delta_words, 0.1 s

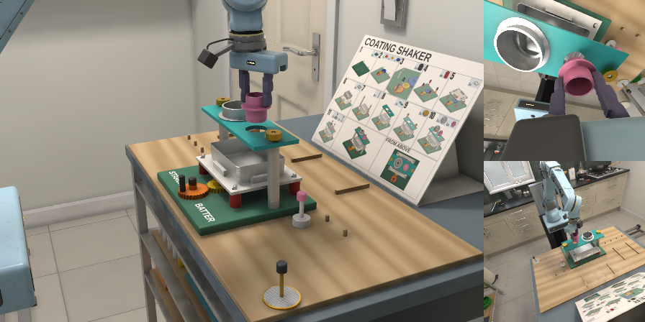R 5 282 1015, 0 100 0, 81 0 -59, 38. Camera 1367, -1 38 93, 100 2 0

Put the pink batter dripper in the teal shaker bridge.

R left 1 down 6 near 2 close 37
